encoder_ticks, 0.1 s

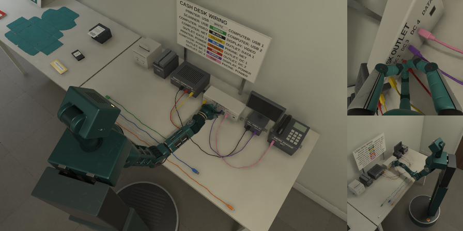R joints 34 21 77 57 -14 124, 634 -323 54, 71 -30 -64, -59 25 -77, 0, tips 0 -1 146, 10 6 151, -11 6 150. Torso joints 594. Base. Camera -212 -349 1292, 50 17 -85, 28 -96 -3
2437,2292,2919,2691,1892,3464,0,0,-1,146,10,6,151,-11,6,150,594,0,0,2048

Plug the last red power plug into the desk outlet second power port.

2434,2305,2894,2725,1901,3428,34,0,12,137,-30,-13,111,30,-12,110,594,0,0,2048
